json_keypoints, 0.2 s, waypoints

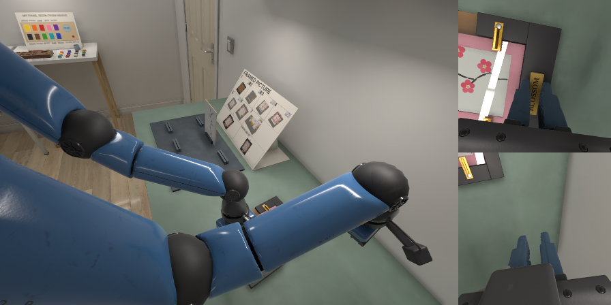R 626 -442 183, 39 -17 -91, 90 -11 41, 19. L 442 -239 34, -3 -25 -97, -98 18 -1, 17. Base. Camera 215 -399 624, 54 54 -65, 74 -67 5
{"right": {"points": [578.8, -422.2, 291.4, 607.9, -440.1, 174.7, 643.4, -444.5, 190.8]}, "left": {"points": [446.6, -209.1, 149.6, 424.5, -236.2, 33.4, 460.4, -242.7, 33.8]}, "base": [0.0, 0.0, 0.000]}

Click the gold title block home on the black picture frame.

{"right": {"points": [579.8, -422.2, 290.9, 608.9, -440.1, 174.2, 644.3, -444.5, 190.2]}, "left": {"points": [450.0, -207.5, 148.0, 434.4, -236.4, 32.2, 454.0, -240.0, 32.1]}, "base": [0.1, 0.1, 0.000]}
